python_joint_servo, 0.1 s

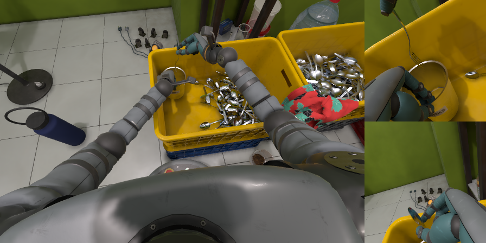R joints 32 25 -31 78 51 -31 51, 606 -78 532, 28 79 -54, 95 -30 5, 1, tips 15 35 124, 16 57 126, 7 44 69, -10 41 61, -21 40 56. L joints 34 -1 -49 57 -6 -46 60, 549 -40 371, 13 -19 -97, -99 -4 -12, 0, tips 15 -35 124, 24 -48 125, 6 -51 124, -11 -43 56, -22 -42 51. Torso joints 373. Camera 111 -10 988, 37 -6 -93, -16 -99 0
right.servo_j([0.561, 0.443, -0.539, 1.364, 0.882, -0.540, 0.882])
right.gripper.move(0.001)
right.move_thumb(0.015, 0.035, 0.124)
right.move_index(0.016, 0.057, 0.126)
right.move_middle(0.007, 0.044, 0.069)
right.move_ring(-0.010, 0.041, 0.061)
right.move_little(-0.021, 0.040, 0.056)
left.servo_j([0.600, -0.020, -0.862, 0.997, -0.098, -0.797, 1.055])
left.gripper.move(0.000)
left.move_thumb(0.015, -0.035, 0.124)
left.move_index(0.024, -0.048, 0.125)
left.move_middle(0.006, -0.051, 0.124)
left.move_ring(-0.011, -0.043, 0.056)
left.move_little(-0.022, -0.042, 0.051)
torso.move(0.373)

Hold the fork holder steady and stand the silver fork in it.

right.servo_j([0.542, 0.444, -0.586, 1.266, 1.051, -0.428, 0.730])
right.gripper.move(0.000)
right.move_thumb(0.016, 0.040, 0.123)
right.move_index(0.017, 0.051, 0.124)
right.move_middle(0.007, 0.044, 0.067)
right.move_ring(-0.010, 0.041, 0.060)
right.move_little(-0.021, 0.041, 0.054)
left.move_thumb(0.015, -0.043, 0.121)
left.move_index(0.023, -0.046, 0.124)
left.move_middle(0.006, -0.048, 0.123)
left.move_little(-0.022, -0.041, 0.052)
